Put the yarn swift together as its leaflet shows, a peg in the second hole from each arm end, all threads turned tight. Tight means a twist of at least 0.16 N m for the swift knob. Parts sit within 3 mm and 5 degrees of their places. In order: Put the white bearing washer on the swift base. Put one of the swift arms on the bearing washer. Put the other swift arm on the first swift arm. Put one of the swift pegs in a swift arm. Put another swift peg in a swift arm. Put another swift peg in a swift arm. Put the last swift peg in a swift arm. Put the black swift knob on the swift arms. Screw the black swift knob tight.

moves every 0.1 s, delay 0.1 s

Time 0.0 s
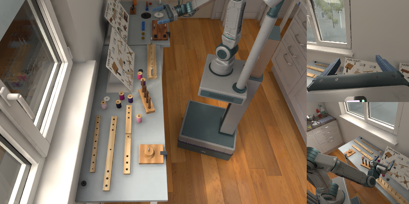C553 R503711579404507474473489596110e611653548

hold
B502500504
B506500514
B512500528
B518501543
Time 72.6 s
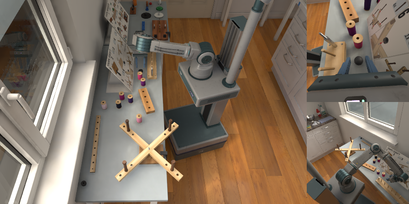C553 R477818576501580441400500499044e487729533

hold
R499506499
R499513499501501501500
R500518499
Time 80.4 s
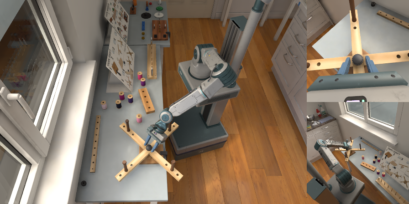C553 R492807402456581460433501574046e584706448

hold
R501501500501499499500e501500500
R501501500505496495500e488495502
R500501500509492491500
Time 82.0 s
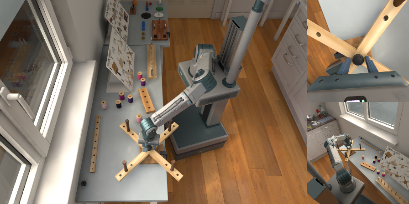C553 R493807403500600500400500493046e562715446

R500500500500444500500
R500500500500444500500
R500500501500444500500
R500499500500444500500e491491506
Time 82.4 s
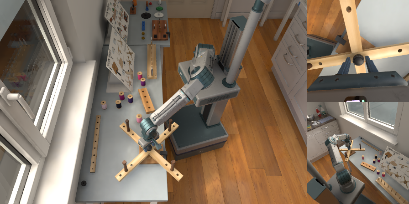C553 R493808403500600500437500422046e558711449

R500499500500445500500
R500500500500445500500
R500500500500444500500
R500500500500444499500e488493508
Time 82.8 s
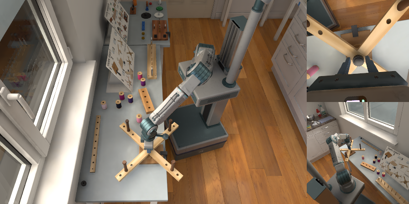C553 R493808403500600500514500401046e553707452

R500500500500444499500
R500500500500444500500
R500499501500444500500
R500500501500444500500e489495508
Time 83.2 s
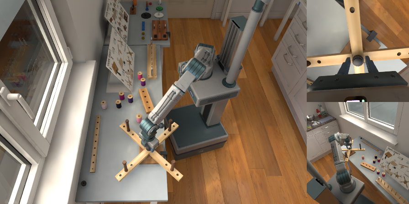C553 R493807403500600500582500443046e548704456

R500500500500445500500
R500500500500445500500
R500499500500444500500
R500500500500444500500
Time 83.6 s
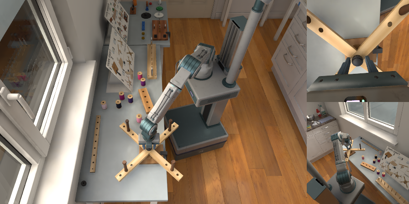C553 R493807403500600500598500521046e542703459

R500500500500444500500e488497508
R500500501500444500500
R500499500500444500500
R500500500500445500500
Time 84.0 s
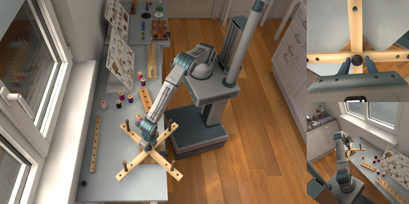C553 R493808403500600500551500586046e536702463

R500500500500445500500
R500500500500444499500e487501509
R500500500500444499500
R500500500499448500500
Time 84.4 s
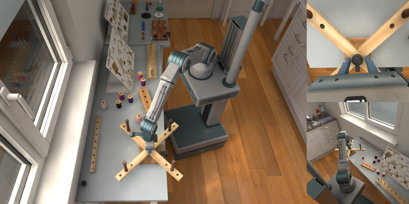C553 R493807403500600500472500596046e531702467

R500500501499467500500
hold
R501500500500498500500
hold
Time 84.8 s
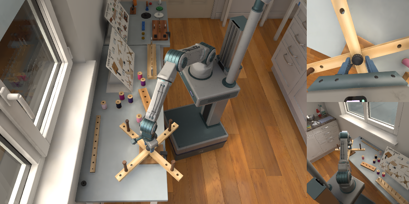C553 R493808403500600500445500583046e528702468

R500499500500500500460
R500499500500501500460
R500500500500501500461
hold
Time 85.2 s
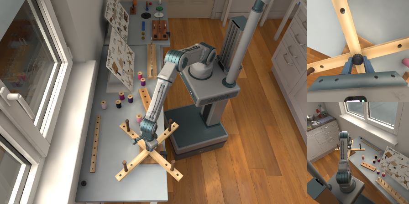C553 R493807403500600500445500584032e528702468

R500500501500504500500
R500500501500522500500
R500500501500542500500
R500500501500552500500
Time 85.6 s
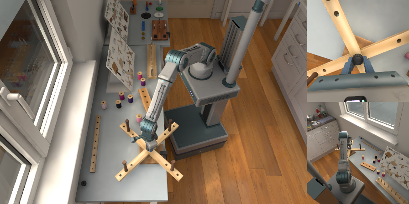C553 R493807403500600500473500596032e530702467

R499500501500555500500e516500489
R499500502500555500500
R499500502501555500500
R499500502501555500500
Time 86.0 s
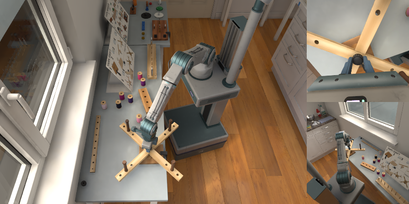C553 R493807402500600499549500587032e536702463

R500500503501556500500
R500500503501556500500
R500500503501555500500e516503489
R500500504501555499500
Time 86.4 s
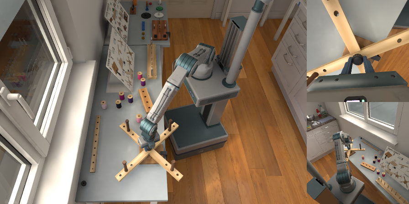C553 R493808402500600499597500525032e542703459

R501500504501555499500
R501500504501555500500
R501500504501555500500e516506490
R502500504501555499500e515507490
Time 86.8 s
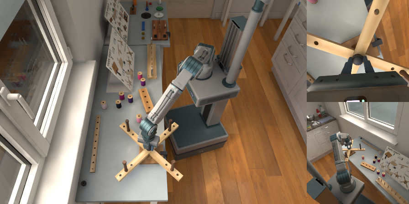C553 R492808402499600499586500448032e548705456

R502500504500555499500e514507491
R502500503500556499500
R502500503501556499500
R502500503500555499500
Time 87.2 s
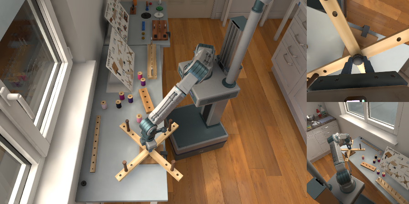C553 R492808402499600500522500402032e553708452

R503500503500555499500
R503500502500555499500
R503500502500555499500e513509492
R502500501500555499500
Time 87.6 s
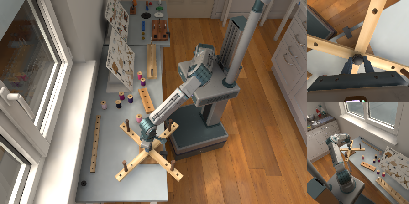C553 R492808403500600500446499416032e558711449

R502500501500555499500
R502500501500555500500
R502500500500555500500e511511493
R502500500500555499500
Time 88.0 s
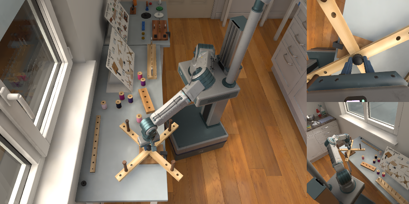C553 R493808403500600500402500481032e562715447

R502500500500555499500
R501500500500555500500e509511495
R501500500500551500500
R501500500500536500500
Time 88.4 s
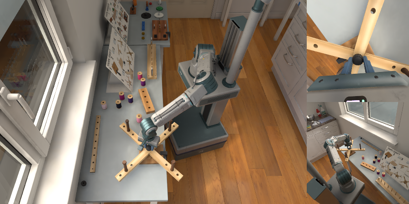C553 R493808403500600500417500556032e565719445

R500500500500520500513
R500500500500508500500
hold
hold
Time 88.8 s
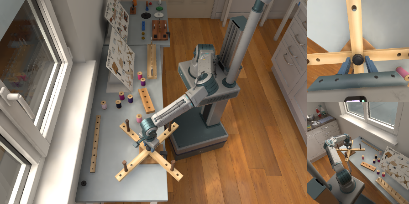C553 R493808403500600500428500570045e566720444

R500500501500497500500
R500500501500478500500
R500500500500457500500e495493503
R499499500500446500500
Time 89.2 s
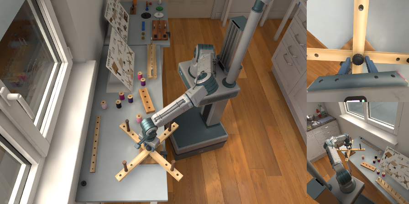C553 R493808403500600500410500544045e565718445

R500500500500444500500e493491504
R500499500500445500500
R500500501500445500500
R500500500500445499500e491491506
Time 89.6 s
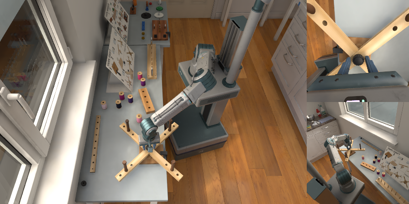C553 R493808403500600500406500465045e561714447

R500500501500444499500
R500500500500444500500
R500499500500445500500
R500499500500445500500e491493506
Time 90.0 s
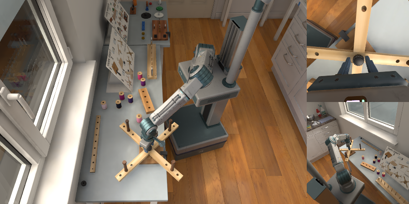C553 R493808403500600500461500408045e557710450

R500499500500445500500
R500500500500445500500
R500500500500445500500
R500500501500444500500
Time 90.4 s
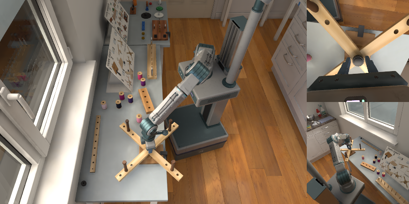C553 R493808403500600500540500408045e552707453

R500500501500444500500
R499499500500445500500e489495507
R500500500500445500500
R501500500500445500500
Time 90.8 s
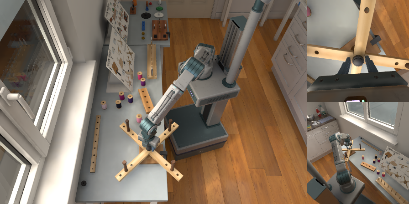C553 R493808403500600500594500466045e547704456

R500500501500445500500
R500499500500445500500
R500500500500444500500
R500500500500444500500e488498508
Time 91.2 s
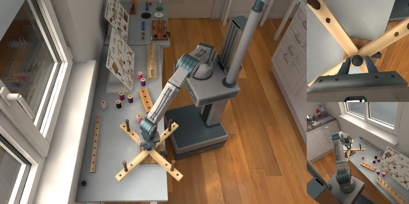C553 R493808403500600500589500546045e540703460

R500500501500445500500
R501499500500445500500
R500499500500445500500
R499500500500445500500
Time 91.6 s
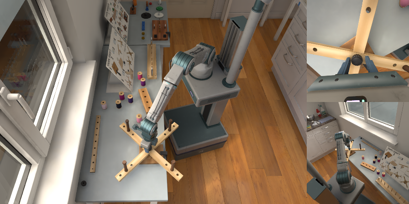C553 R493808403500600500528500596045e535702464

R500500500500445500500e488501508
R500500500500445500500
R501500500499448500500
R500500501499467499500
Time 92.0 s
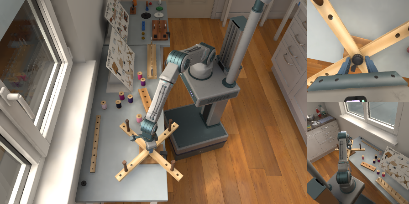C553 R493808403500600500451500587045e529703468

R500500501500488499500
hold
R500500500
R499500500500500500460
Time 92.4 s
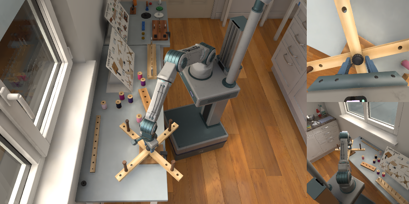C553 R493808403500600500442500581045e528703469

R500500500500500500460
R500500500500500500460
R500500501500501500490
R500500501500504500490
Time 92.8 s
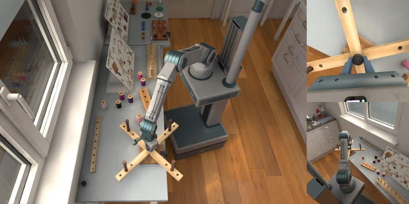C553 R493808403500600500442500581033e528703468

R500500501500522500490
R500500501500542500500
R500500501500553500500e516497489
R500500501500556500500
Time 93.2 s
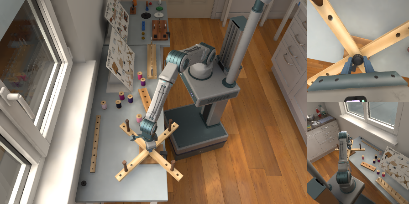C553 R493808403500600499489501599033e532702466

R500500502501556500500
R500500502501556500500
R500500502501555500500
R500500502501555500500
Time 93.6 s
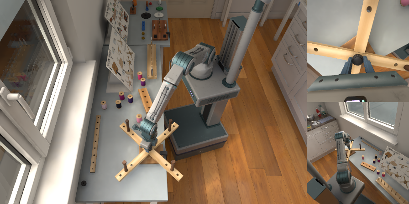C553 R493808402500600499564501577033e538702462

R500500503501556500500e516503490
R500500503501556500500
R501500503501556499500
R501500503501555499500
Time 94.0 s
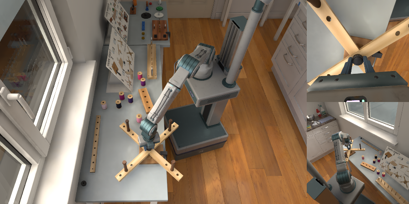C553 R493808402500600499600500507033e543703458

R501500503501555499500e516505490
R501500503501556499500
R502500503501556499500
R502500503501555499500
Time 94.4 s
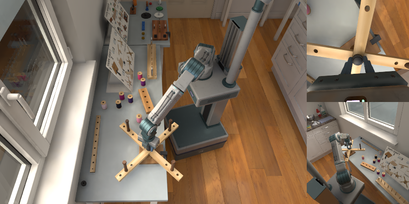C553 R492808402500600499574500433033e549706455

R502500503500555499500
R502500503500556499500
R502500503501556499500e515509491
R502500502501555499500
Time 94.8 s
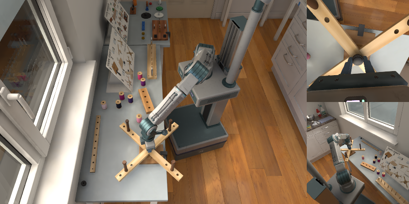C553 R492808402500600499503499400033e554708451

R502500502500555500500
R502500502500556500500
R502500501500556499500
R502500501500555499500e512512493
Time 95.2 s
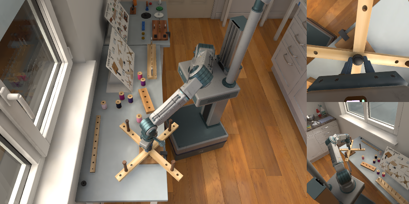C553 R492808403500600500430499429033e559712449

R502500501500555499500
R502500501500556500500
R502500501500556500500
R501500500500555499500
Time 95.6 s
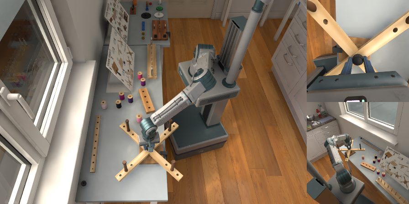C553 R493808403500600499400500501033e563716446

R501500500500555499500e509513494
R501500500500552500500
R501500500500537500500
R501500500500520500512
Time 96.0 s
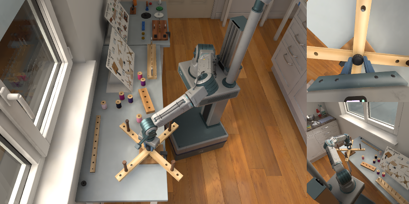C553 R493808403500600500424500565033e566720444

R500500501500508500500
R500500501
hold
R500500500500496500500
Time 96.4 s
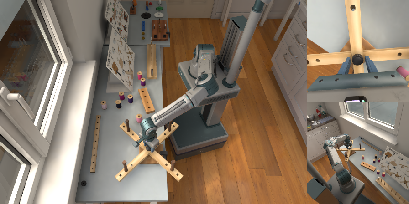C553 R493808403500600500429500571045e566720444

R500500500500477500500
R500499500500457500500
R500499500500446500500e493491504
R500500500500444500500
